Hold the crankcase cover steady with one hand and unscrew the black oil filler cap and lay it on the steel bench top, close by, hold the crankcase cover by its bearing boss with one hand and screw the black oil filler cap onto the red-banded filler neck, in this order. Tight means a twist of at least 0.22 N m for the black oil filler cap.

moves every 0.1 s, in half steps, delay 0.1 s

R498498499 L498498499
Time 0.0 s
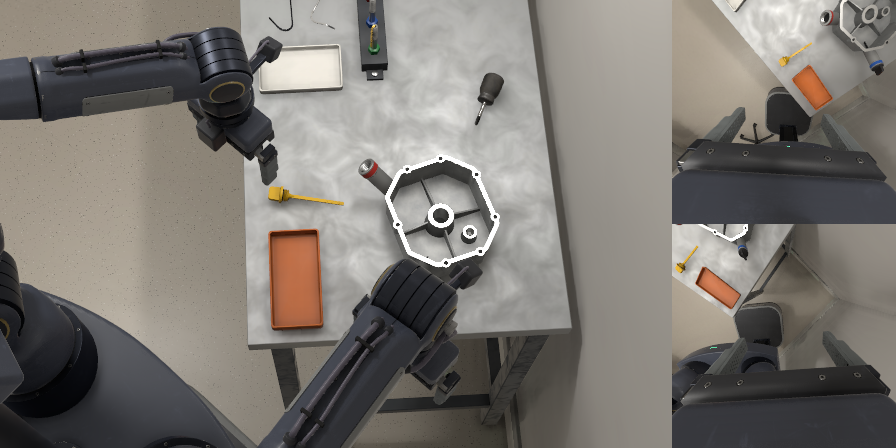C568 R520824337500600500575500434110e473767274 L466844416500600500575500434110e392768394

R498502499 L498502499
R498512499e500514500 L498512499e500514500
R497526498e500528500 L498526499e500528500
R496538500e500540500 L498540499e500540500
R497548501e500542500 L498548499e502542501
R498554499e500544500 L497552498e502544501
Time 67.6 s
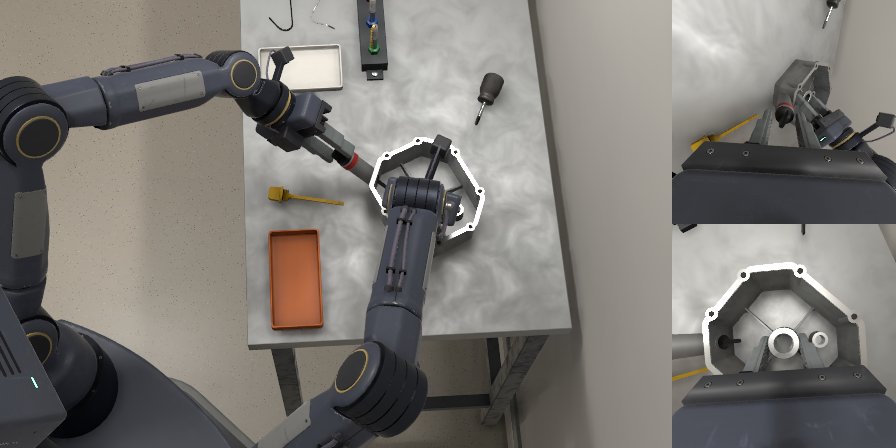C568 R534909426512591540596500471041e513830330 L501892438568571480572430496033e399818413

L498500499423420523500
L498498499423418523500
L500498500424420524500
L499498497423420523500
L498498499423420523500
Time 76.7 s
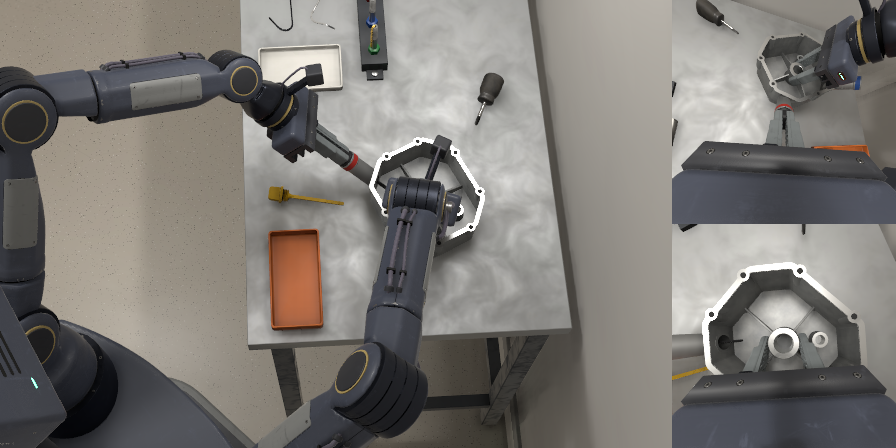C568 R534909426512591540596500472041e513830330 L502892437568570480494477403004e394823421

L498502499514514497500
L498502499512512496500
L498502499511510497500
L498502499508508498500
L497502501506506499500
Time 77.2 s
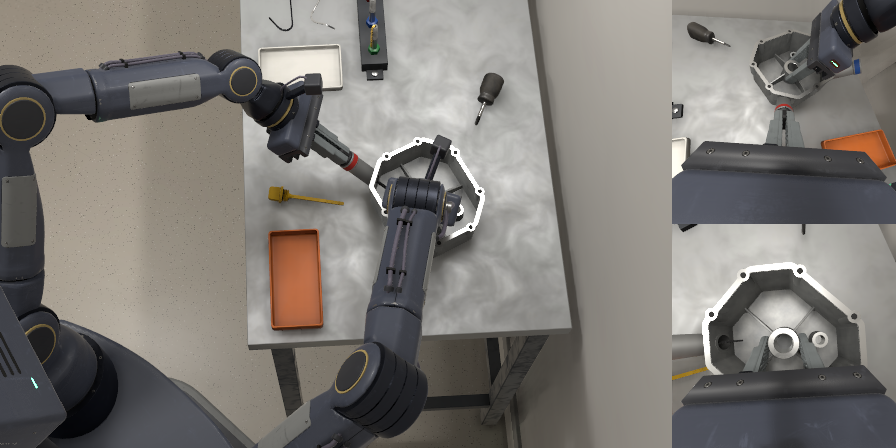C568 R534909426512591540596500472041e513830330 L502892437568570479481490402004e393824422

L497502501506504499500
L497502501506504499500
L497502501506504499500
L497502501506504499500
hold
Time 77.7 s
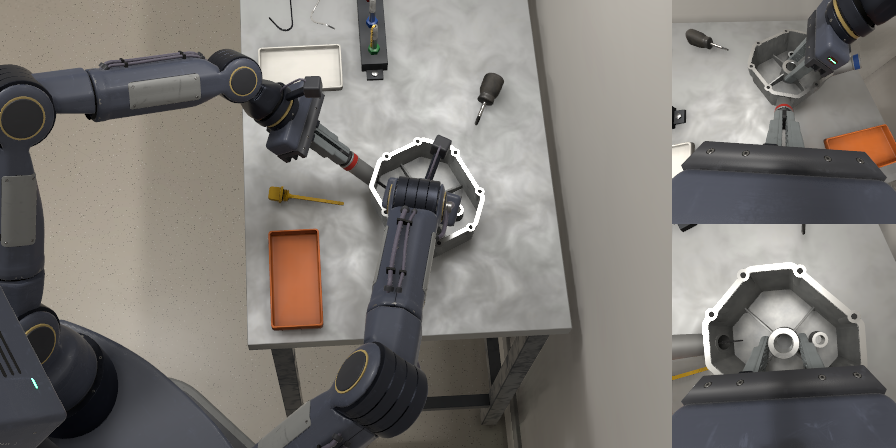C568 R534909426512591540596500471041e513830330 L502892437568570479477494403004e393824422

hold
L498498499500500500500
hold
hold
hold
R498498499502500501511 L498498499500500500528
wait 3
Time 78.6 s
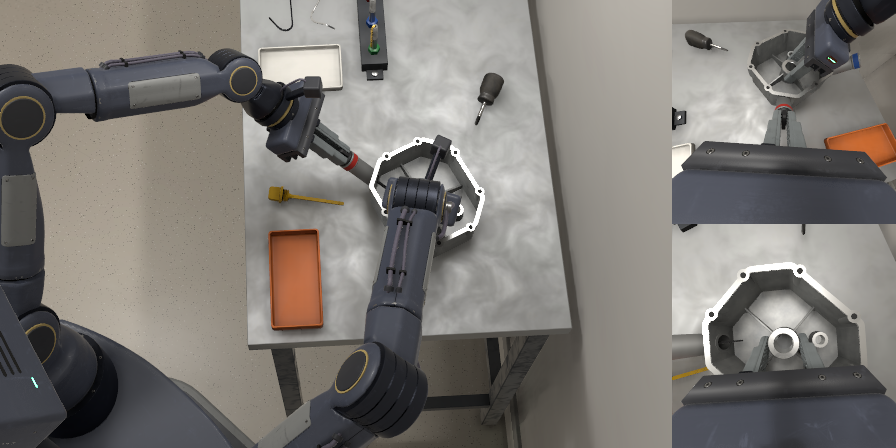C568 R534909426512591540596500471041e513830330 L502892437568570479476494403015e393824422

hold
hold
hold
R499494497 L493492500503500499500
R497486493 L482484503
R494472487 L469468509
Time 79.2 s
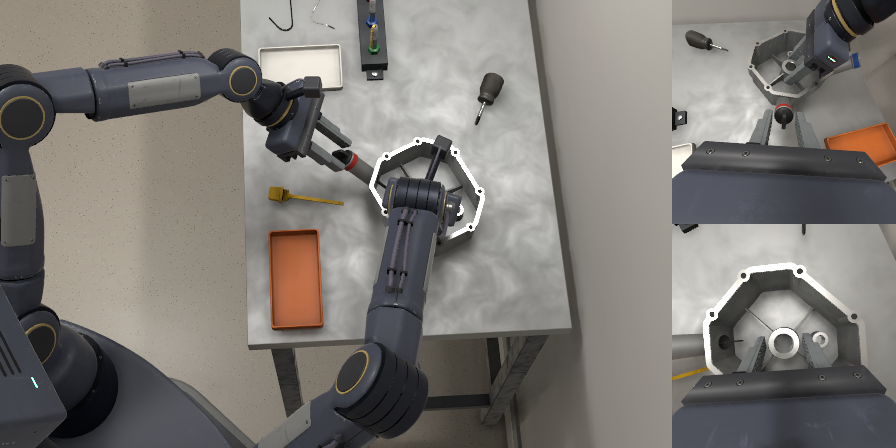C568 R534909426512591541596501471052e513830330 L501892438568570479476495403032e393824422

R493460481 L459454513
R492446474 L455446512
R491436469 L456444510
R489432468 L468456506
R490434470 L481470505
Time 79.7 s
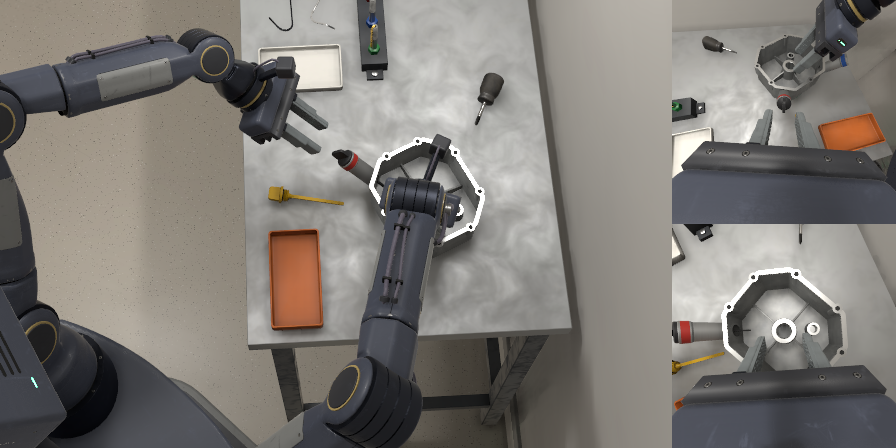C568 R533898421512590541596501471052e510824323 L492881440568570480476496403032e384819418

R491448476 L490484501
R496468483 L494492501
R498484492
R499492494
hold
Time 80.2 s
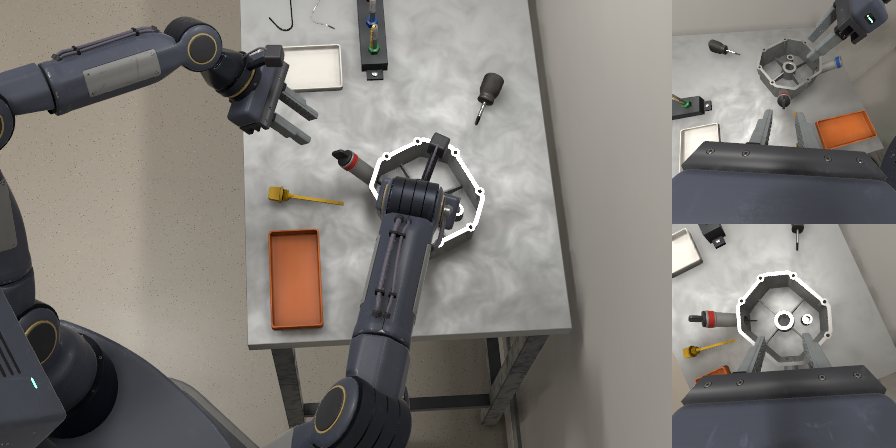C568 R531887416512590541596501471052e507819317 L489877441568570480476496403032e382818416

hold
R498498499
hold
hold
hold
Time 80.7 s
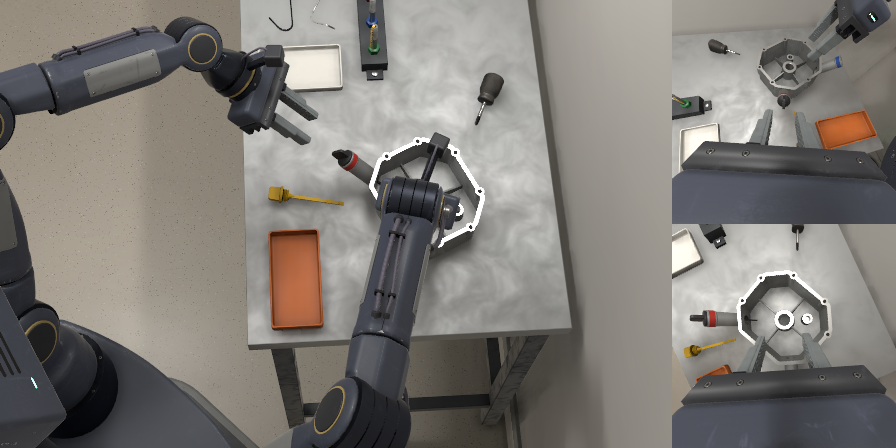C568 R531887416512591541596501471052e507819317 L489877441568570480476495403032e382818416

hold
hold
hold
hold
hold
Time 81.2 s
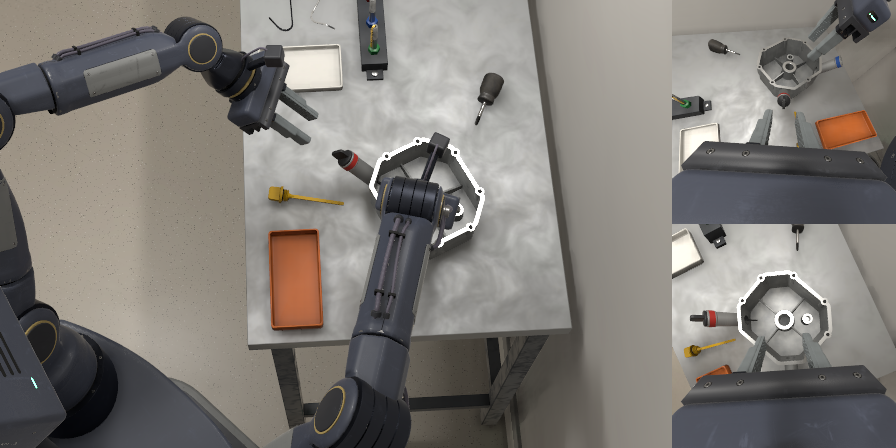C568 R531887416512591541596501471052e507819317 L489877441568570480476495403032e382818416

done
